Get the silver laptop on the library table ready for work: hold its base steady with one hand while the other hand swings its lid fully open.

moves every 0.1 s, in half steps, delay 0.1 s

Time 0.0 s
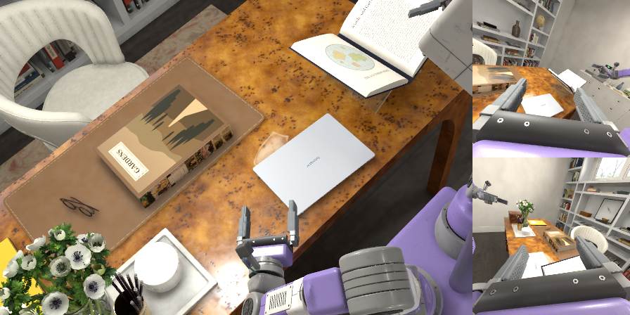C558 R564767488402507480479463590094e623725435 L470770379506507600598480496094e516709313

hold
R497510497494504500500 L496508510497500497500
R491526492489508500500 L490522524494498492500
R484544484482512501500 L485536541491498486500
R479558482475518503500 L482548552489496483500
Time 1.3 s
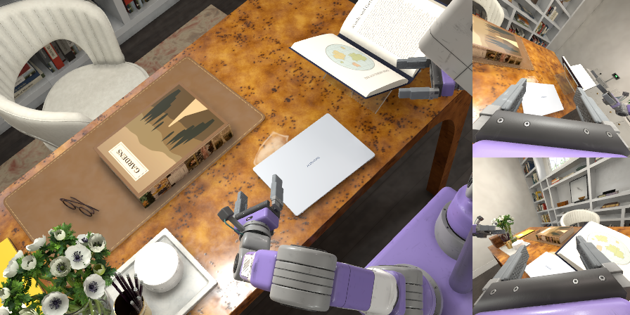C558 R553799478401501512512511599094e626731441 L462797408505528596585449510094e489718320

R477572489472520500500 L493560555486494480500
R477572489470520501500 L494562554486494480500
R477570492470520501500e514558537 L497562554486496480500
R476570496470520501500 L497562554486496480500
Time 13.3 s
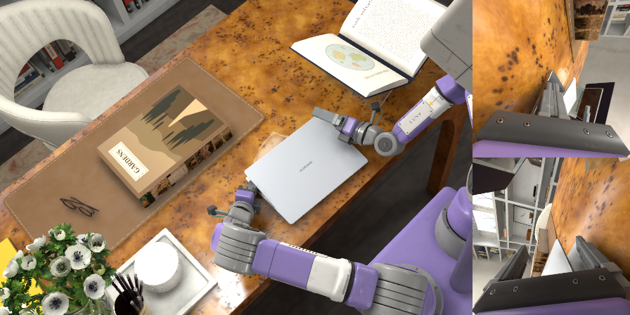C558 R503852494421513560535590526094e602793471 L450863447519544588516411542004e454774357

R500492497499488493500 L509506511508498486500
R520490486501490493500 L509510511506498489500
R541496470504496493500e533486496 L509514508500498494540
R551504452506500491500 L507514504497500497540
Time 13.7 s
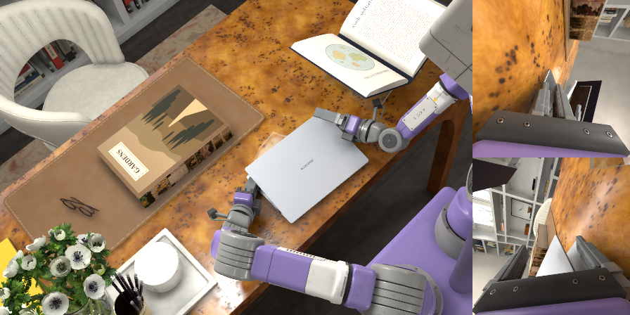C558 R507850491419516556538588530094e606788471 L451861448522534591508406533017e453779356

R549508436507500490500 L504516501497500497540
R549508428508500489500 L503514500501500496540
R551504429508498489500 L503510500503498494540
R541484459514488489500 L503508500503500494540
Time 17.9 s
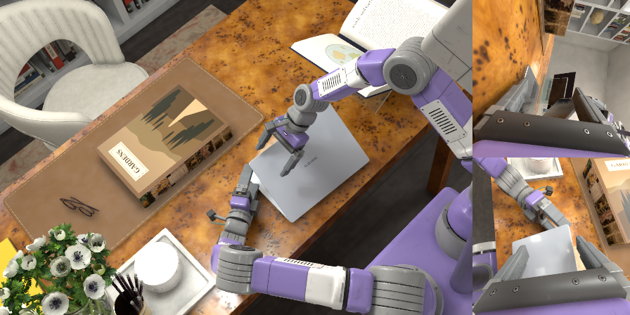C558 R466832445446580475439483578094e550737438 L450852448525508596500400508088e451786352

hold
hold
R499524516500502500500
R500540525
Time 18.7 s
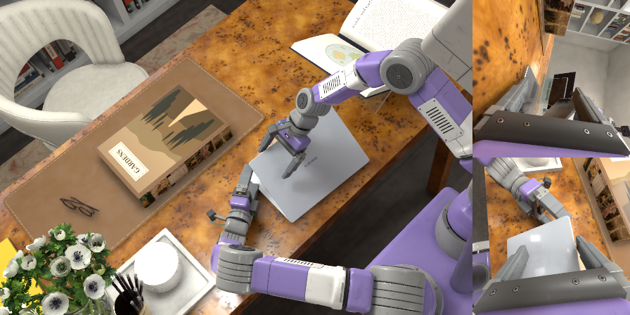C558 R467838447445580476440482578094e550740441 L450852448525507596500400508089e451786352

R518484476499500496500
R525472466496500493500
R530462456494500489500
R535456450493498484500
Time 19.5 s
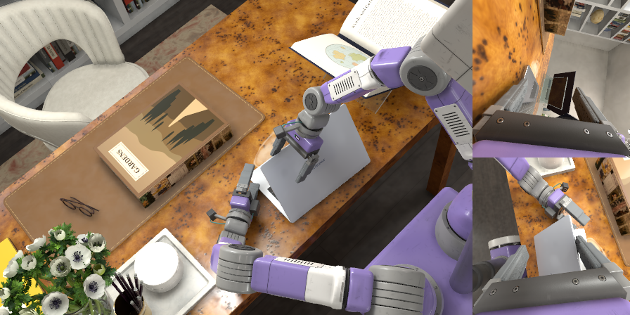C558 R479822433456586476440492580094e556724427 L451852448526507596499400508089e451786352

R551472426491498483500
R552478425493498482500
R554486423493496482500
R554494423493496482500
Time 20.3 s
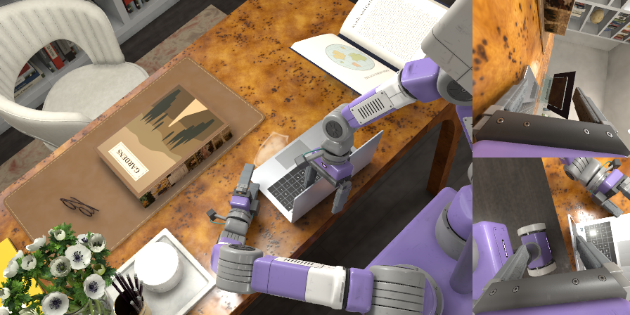C558 R502816402478592469440512579094e568712409 L451852448526507596500400508089e451786352

R549538433
R546544439496500493500
R535540453
R525532469
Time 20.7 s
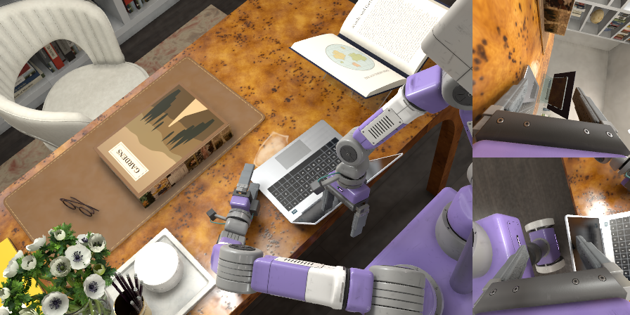C558 R510824390481593468440515579094e568711407 L451852448526507596500400508089e451786352

R517522480
R510516487
R508512491
hold
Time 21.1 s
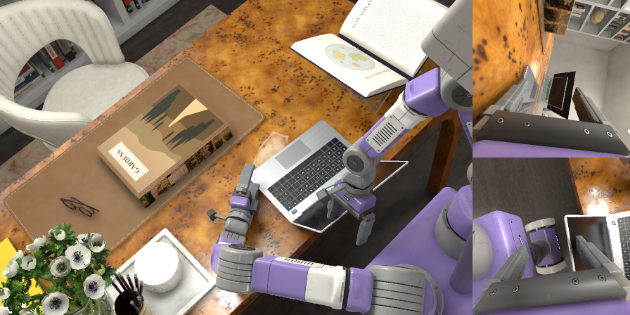C558 R512826388480593469440514579094e568712407 L451852448526507596500400508089e451786352

hold
R503498497 L500518500
R500484503 L500506500
R500464500 L500492497
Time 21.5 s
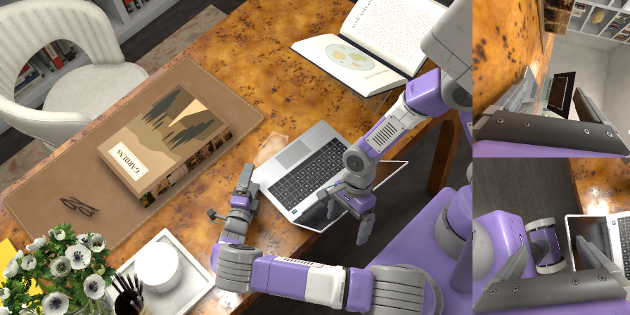C558 R512825388482593468440515579094e568711406 L451852448526508596499400509091e451786352

R504446496 L497480489
R508436489 L493466467
R511432491 L486460449
R524436515 L483450438
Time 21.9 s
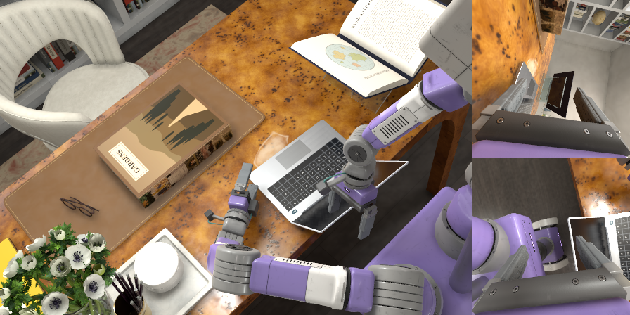C558 R513811387483593467440517578094e580708404 L449845442525510596500401511094e451777347

R541442541 L483440438
R557448556 L486428443
R564454561 L490420453
R555464555 L491426469
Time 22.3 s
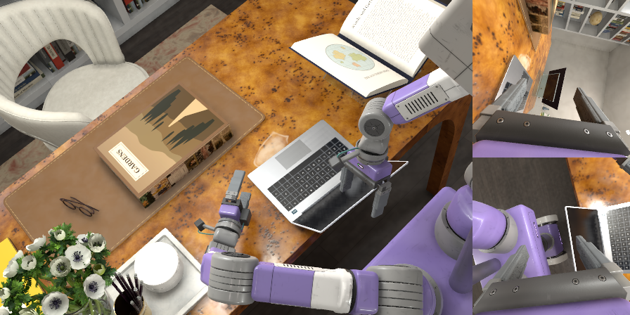C558 R524800397482592466440517578094e599708410 L446830430525511596500401511094e453762337

R541476547 L496440484
R523488528 L497466494
hold
hold
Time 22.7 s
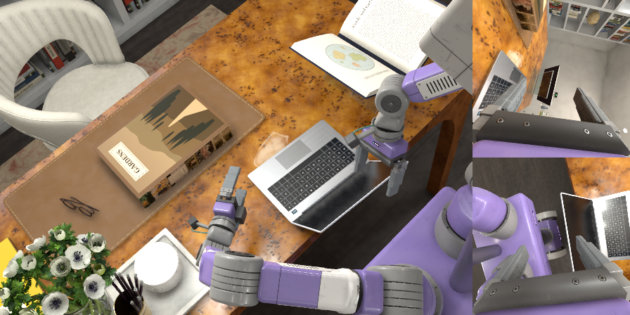C558 R530796403483593466440517578094e607710413 L445822427526511596500401511094e455755335

L500502500
hold
hold
hold
R500498497
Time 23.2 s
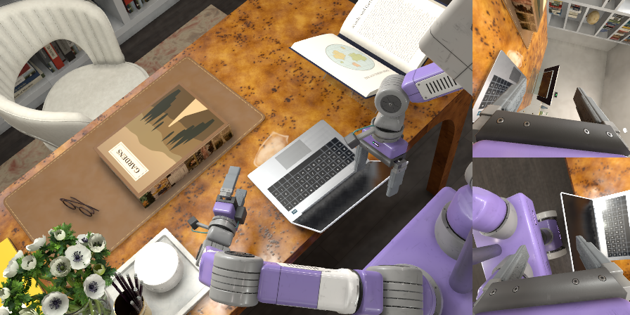C558 R530796403483593466440517578094e607710413 L445822427526510596500401511094e455755335

hold
hold
hold
hold
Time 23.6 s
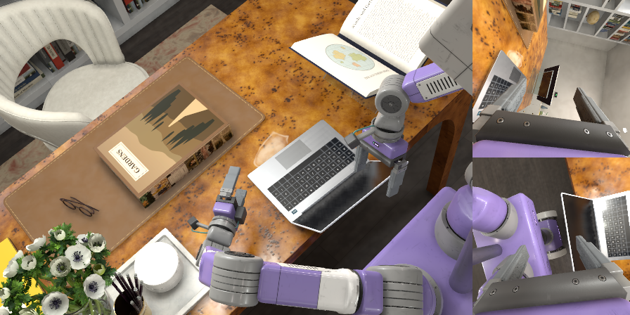C558 R530796403483593466440517578094e607710413 L445822427526510596500401511094e455755335

hold
hold
hold
hold
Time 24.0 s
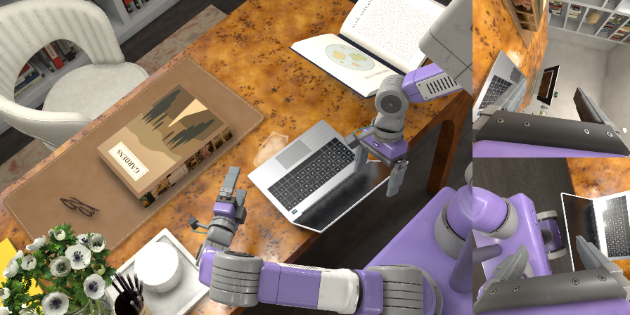C558 R530796403483593466440517578094e607710413 L445822427526510596500401511094e455755335

hold
hold
hold
hold
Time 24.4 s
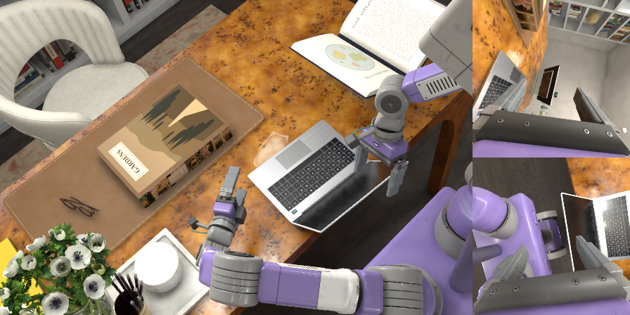C558 R530796403483593466440517578094e607710413 L445822427526510596500401511094e455755335

done
